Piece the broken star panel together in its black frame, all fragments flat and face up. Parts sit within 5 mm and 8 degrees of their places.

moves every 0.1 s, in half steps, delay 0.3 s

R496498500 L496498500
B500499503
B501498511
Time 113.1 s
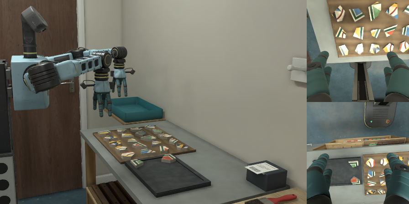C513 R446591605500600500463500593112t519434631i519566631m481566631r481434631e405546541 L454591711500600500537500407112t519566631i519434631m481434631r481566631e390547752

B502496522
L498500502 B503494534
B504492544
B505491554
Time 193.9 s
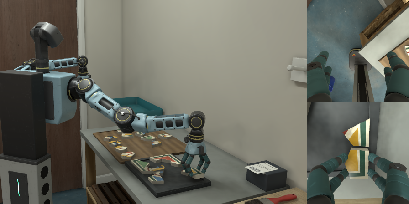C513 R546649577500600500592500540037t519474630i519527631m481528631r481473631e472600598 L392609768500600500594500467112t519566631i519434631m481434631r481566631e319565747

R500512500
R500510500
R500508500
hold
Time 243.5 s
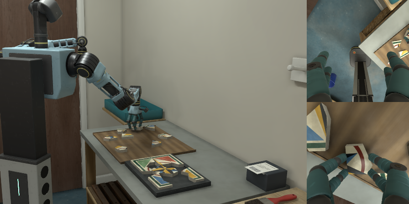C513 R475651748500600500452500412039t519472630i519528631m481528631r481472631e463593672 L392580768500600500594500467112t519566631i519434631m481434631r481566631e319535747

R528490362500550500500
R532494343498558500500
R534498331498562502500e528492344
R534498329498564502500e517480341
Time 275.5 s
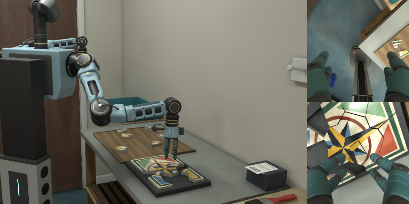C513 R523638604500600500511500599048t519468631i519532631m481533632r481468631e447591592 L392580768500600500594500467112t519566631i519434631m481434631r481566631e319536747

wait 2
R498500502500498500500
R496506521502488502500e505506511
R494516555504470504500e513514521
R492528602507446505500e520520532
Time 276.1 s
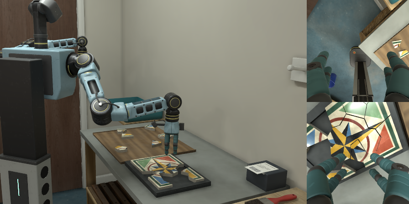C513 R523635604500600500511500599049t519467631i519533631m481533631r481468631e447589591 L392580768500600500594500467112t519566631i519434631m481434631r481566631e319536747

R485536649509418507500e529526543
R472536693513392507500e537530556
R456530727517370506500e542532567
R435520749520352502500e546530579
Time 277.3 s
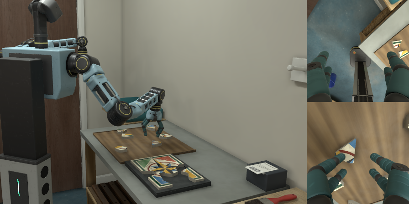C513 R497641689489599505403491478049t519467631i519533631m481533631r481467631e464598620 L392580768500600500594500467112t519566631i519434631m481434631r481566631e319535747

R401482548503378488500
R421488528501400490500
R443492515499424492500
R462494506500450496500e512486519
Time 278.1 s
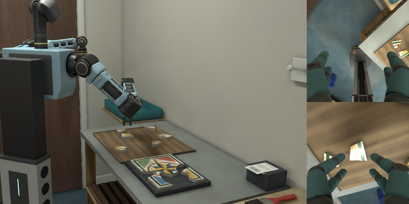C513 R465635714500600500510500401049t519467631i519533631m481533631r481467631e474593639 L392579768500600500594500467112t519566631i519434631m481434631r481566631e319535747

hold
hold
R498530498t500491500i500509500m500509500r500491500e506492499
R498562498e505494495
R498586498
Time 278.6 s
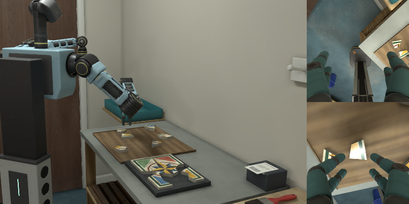C513 R464635714500600500515500401049t519467631i519533631m481533631r481467631e475593639 L392580768500600500594500467112t519566631i519434631m481434631r481566631e319535747

R498588498
R498568498
R498544496
R498526498
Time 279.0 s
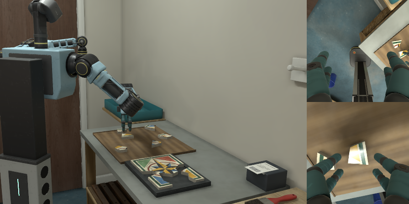C513 R464645714500600500515500401065t519459631i519540631m481541631r481460631e475592638 L392580768500600500594500467112t519566631i519434631m481434631r481566631e319535747

R498518498
R498512498
hold
hold
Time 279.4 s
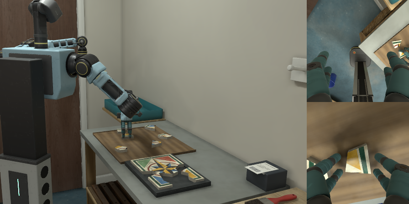C513 R464653714500600500515500401066t519459631i519541631m481541631r481459631e474594638 L392579768500600500594500467112t519566631i519434631m481434631r481566631e319535747

hold
Rt500506500i500494500m500493500r500506500
Rt500512500i500488500m500487500r500513500
Rt500512500i500488500
Rt500510500i500489500m500493501r500507501
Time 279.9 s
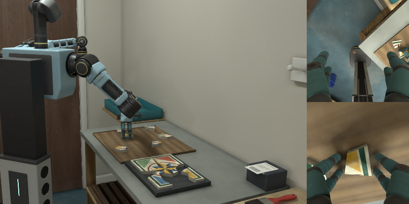C513 R464654714500600500515500401066t519459631i519541631m481541631r481459631e473594638 L392580768500600500594500467112t519566631i519434631m481434631r481566631e319535747

Rt500499500i500498500m500495500r500505500
Rt500501499i500495498m500488498r500511498
Rt500506498i500489497m500482496r500518496
Ri500488497
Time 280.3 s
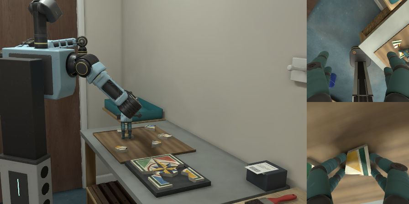C513 R464654714500600500515500401042t519471631i519529631m481536632r481465632e473594638 L392580768500600500594500467112t519566631i519434631m481434631r481566631e319535747

R498496498i500490498
R498478498m500483497
R500460496
R506454485
R514458466
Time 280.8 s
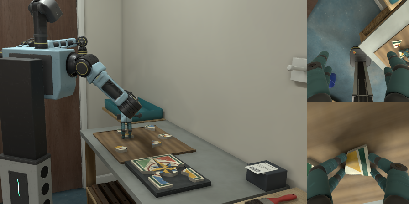C513 R464654714500600500515500401040t519471630i519528630m481534631r481465631e473594638 L392580768500600500594500467112t519566631i519434631m481434631r481566631e319535747

R530456434
R542448410e537430419
R540448413e535422421
R530456432498498500500
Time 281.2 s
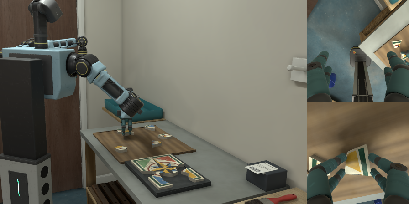C513 R465648712500600500515500401040t519471630i519528630m481534631r481465631e476591636 L392580768500600500594500467112t519566631i519434631m481434631r481566631e319535747

R516472462
R504486483498498500500t500505499
hold
hold
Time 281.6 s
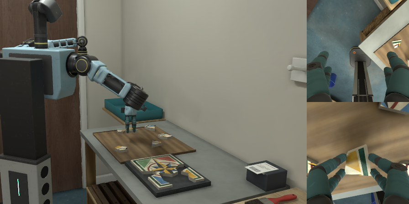C513 R471640698500600501515501401040t519471630i519528630m481534631r481465631e481579622 L392579768500600500594500467112t519566631i519434631m481434631r481566631e319535747

hold
hold
hold
R500498498
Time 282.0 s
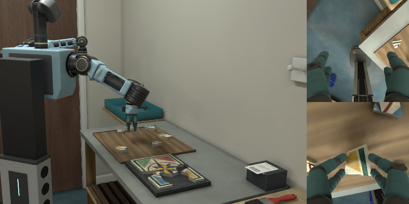C513 R472638697500600500516500401040t519471630i519528630m481534631r481465631e482576621 L392580769500600500594500467112t519566631i519434631m481434631r481566631e319535747

R506498499
R529498503500498500500e498506500
R561498503500496500500e494512501
R603498500500494500500e492516499
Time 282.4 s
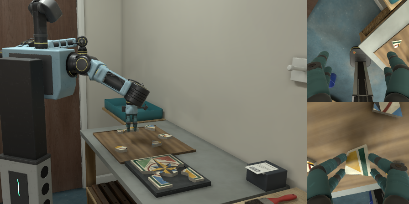C513 R472638696500600500516500401040t519471630i519528630m481534631r481465631e482576621 L392579768500600500594500467112t519566631i519434631m481434631r481566631e319535747

R641496487500494498500e492514497
R679494463500494498500e491512491
R710494423500494498500e490508483
R730496368500494498500e487506473
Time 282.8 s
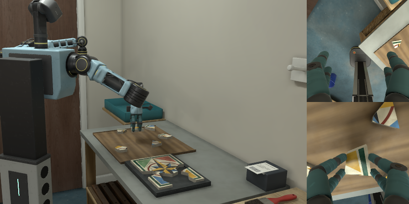C513 R481638697499600500518500402040t519471630i519528630m481534631r481465631e482577621 L392579768500600500594500467112t519566631i519434631m481434631r481566631e319535747

R727500310500494498500e484502464
R703504256e476502454
R662510215500496496500e472502447
R612514189e467502441
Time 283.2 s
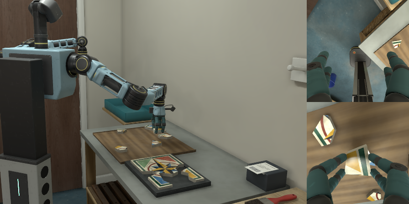C513 R514638687499600500521500402040t519471630i519528630m481534631r481465631e480579618 L392580768500600500594500467112t519566631i519434631m481434631r481566631e319535747

R561518181e462500438
R513518188e458498438
R476518209e454498439
R449516240494498497500e455498443
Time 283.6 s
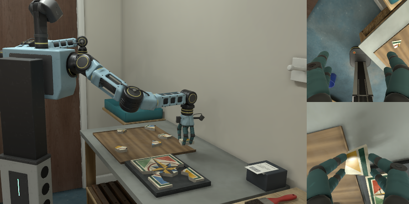C513 R545639643498600502524502403040t519472630i519528630m481534631r481465631e476580610 L392579768500600500594500467112t519566631i519434631m481434631r481566631e319535747

R436514280e456498451
R433510329e461498460
R445506380496498498500e471500473
R463504430
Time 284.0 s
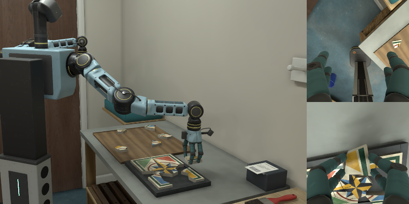C513 R544643594499600502524502403040t519472630i519528630m481534631r481465631e469579600 L392580768500600500594500467112t519566631i519434631m481434631r481566631e319536747

hold
R493498489
hold
hold
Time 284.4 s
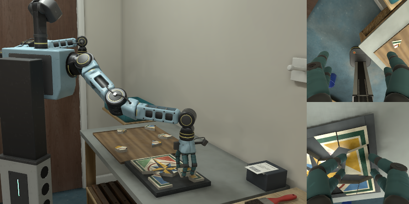C513 R535644570500600501525501403040t519472630i519528630m481534631r481465631e463579594 L392579768500600500594500467112t519566631i519434631m481434631r481566631e319536747

hold
R496512500
R496526500
R496526500
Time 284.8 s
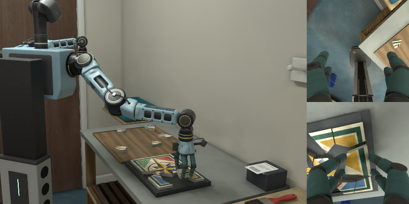C513 R534644569500600500525500403040t519472630i519528630m481534631r481465631e462579594 L392580768500600500594500467112t519566631i519434631m481434631r481566631e319536747

R498518500
R498510500
R498510498
R498512498
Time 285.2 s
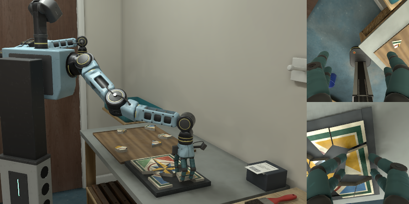C513 R534648569500600500525500403040t519472630i519528630m481534631r481465631e463580595 L392580768500600500594500467112t519566631i519434631m481434631r481566631e319536747

R498514498
R498512498
R500510498
hold
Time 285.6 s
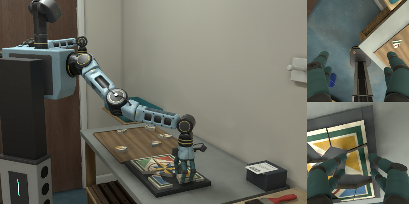C513 R534650569500600500525500403040t519472630i519528630m481534631r481465631e464580595 L392579768500600500594500467112t519566631i519434631m481434631r481566631e319536747

hold
Rr500518496
hold
hold
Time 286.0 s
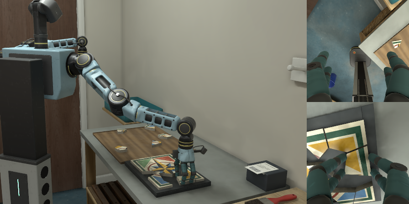C513 R535652569500600500525500403040t519472630i519528630m481534631r481465631e465580597 L392580768500600500594500467112t519566631i519434631m481434631r481566631e319536747

Rt500502500i500495499m500491499r500509499
Rt500499500i500499500m500499500r500500501
R498494498t500498500i500502500m500502500r500498500
R498492498t500496500i500504500m500504500r500496500
R496484500t500493500i500509500m500506500r500495500
R494478503m500504500r500496500
R489476513m500501500r500501500
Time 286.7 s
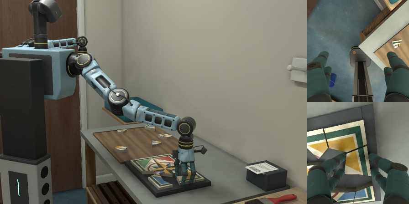C513 R535652569500600500525500403043t519469630i519529631m481536631r481463631e465580597 L392580768500600500594500467112t519566631i519434631m481434631r481566631e319536747

R483478528m500498500
R469484558500498500500m500498500e444538486
R454488588500496500500t500499501
R439494618502494500500
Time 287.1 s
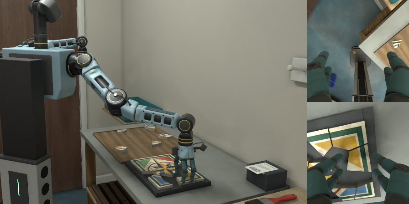C513 R534649570500600500525500403057t519463630i519536631m481540631r481460631e463580595 L392580768500600500594500467112t519566631i519434631m481434631r481566631e319536747

R428496637502492500500
R423498650502490502500e427550509
R421500652502490502500e440546517
R424500654502488502500e454534516
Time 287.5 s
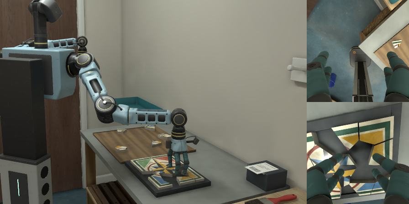C513 R527647585501600499528499404059t519462631i519537631m481538631r481462631e452587592 L392580768500600500594500467112t519566631i519434631m481434631r481566631e319535747

R426500654502486502500e466516504
R424500654504484502500
R423498652504482502500e494504503
R423498652504482502500e509502505
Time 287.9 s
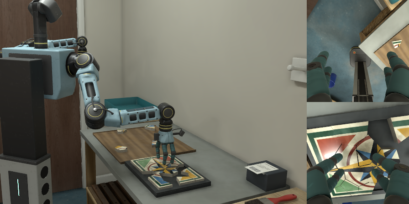C513 R514647611501600498534498406059t519462631i519537631m481538631r481462631e440595594 L392580768500600500594500467112t519566631i519434631m481434631r481566631e319535747

R423498652502480502500e529496505
R423500652502480502500e544498515
R424500654502480502500e561496523
R424500654502480502500e575498537
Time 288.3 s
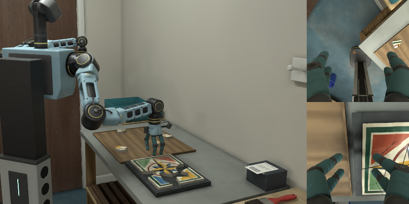C513 R502647636501600499543499410059t519462631i519537631m481538631r481462631e438596594 L392579768500600500594500467112t519566631i519434631m481434631r481566631e319535747

R423498652502480502500e590492550
R423498650502480502500e591500570
R423498650502480502500e595498587
R423498652502482502500e587504608
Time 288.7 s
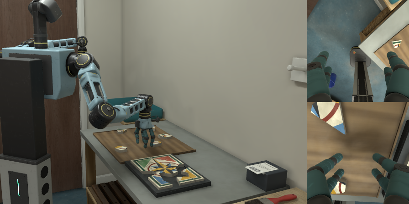C513 R490647663501600499553499415059t519462631i519537631m481538631r481462631e447595597 L392579768500600500594500467112t519566631i519434631m481434631r481566631e319535747

R425498650502484502500e575506624
R425498650502486502500e556508636
R425498650502488502500e531514645
R425498652502488500500e514512653
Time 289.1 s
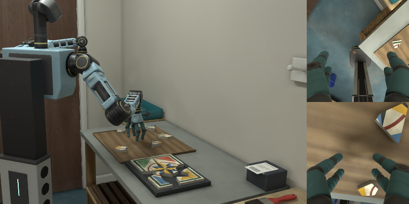C513 R477647689500600499562499422059t519462631i519537631m481538631r481462631e462595611 L392580768500600500594500467112t519566631i519434631m481434631r481566631e319535747

R427498650502490500500e500504655
R432500641502492500500e485502645
R440502626504494500500e477494628
R455504596e481490597
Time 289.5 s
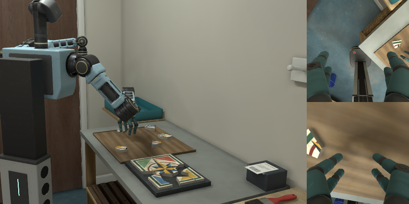C513 R465648714500600499568499427059t519462631i519537631m481538631r481462631e469598635 L392580768500600500594500467112t519566631i519434631m481434631r481566631e319535747

R469502564e488488566
R484502532502498500500
R493500513
hold
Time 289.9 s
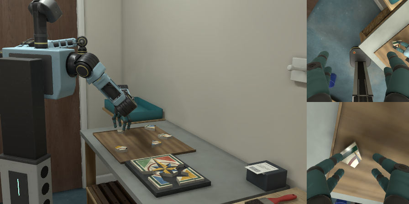C513 R455648734500600499570499429059t519462631i519537631m481538631r481462631e467597657 L392580769500600500594500467112t519566631i519434631m481434631r481566631e319535747

hold
hold
hold
hold
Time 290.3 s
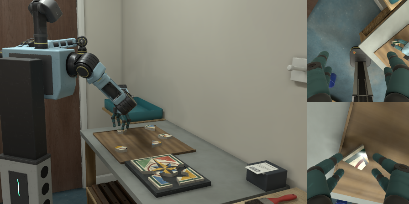C513 R454648737500600500571500430059t519462631i519537631m481538631r481462631e466596662 L392579768500600500594500467112t519566631i519434631m481434631r481566631e319535747

R500498498
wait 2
R502514498t500505500i500495501m500495500r500505500
R502528496500502500500
R502534496t500505500m500495500r500505500
R500528496i500497500
Rt500506499i500491499m500491499r500509499
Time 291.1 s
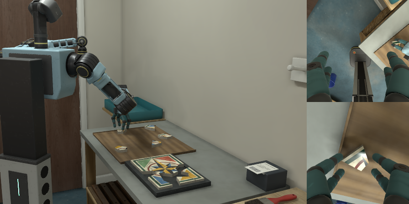C513 R454650737500600500571500429055t519464631i519535631m481536631r481464631e466596662 L392580768500600500594500467112t519566631i519434631m481434631r481566631e319535747

R498506498t500503499i500496499m500496499r500504499
Rt499500500i500501500m500499500r500501500
Rt500498500m500503500r500497500
hold
